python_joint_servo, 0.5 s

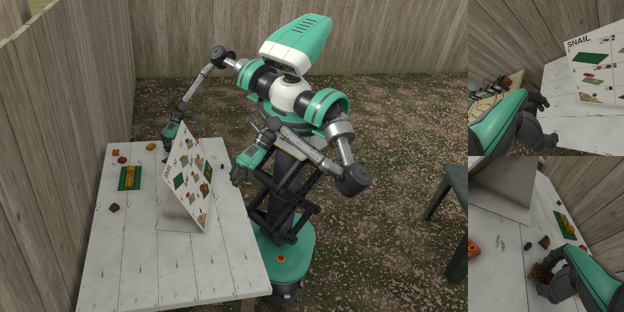R joints 56 101 -88 107 119 -16 -46, 372 -454 18, 1 -1 -100, 92 40 0, 27, tips 15 25 124, 24 67 125, 6 67 125, -10 40 65, -21 39 59. L joints 57 56 -35 131 52 -98 53, 462 192 264, 0 0 -100, -100 0 0, 53, tips 15 -13 124, 24 -81 126, 6 -81 125, -10 -40 66, -21 -39 60. Torso joints 231. Base. Camera 1129 893 1001, -55 -63 -55, -77 63 5
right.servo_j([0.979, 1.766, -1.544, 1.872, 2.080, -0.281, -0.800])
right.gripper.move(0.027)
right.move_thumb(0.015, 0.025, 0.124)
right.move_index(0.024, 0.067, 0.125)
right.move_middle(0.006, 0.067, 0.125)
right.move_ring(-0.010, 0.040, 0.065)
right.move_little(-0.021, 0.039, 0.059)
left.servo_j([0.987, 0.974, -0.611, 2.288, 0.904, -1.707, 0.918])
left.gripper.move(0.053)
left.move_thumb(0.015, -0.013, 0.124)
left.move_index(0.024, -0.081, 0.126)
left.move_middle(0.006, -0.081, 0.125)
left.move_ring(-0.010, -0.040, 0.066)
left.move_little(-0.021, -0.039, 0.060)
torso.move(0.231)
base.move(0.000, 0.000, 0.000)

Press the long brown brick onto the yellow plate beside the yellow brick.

right.servo_j([0.955, 1.812, -1.448, 1.921, 1.984, -0.332, -0.655])
right.gripper.move(0.011)
right.move_thumb(0.018, 0.056, 0.114)
right.move_index(0.021, 0.050, 0.120)
right.move_middle(0.005, 0.052, 0.120)
right.move_ring(-0.010, 0.040, 0.059)
right.move_little(-0.020, 0.039, 0.054)
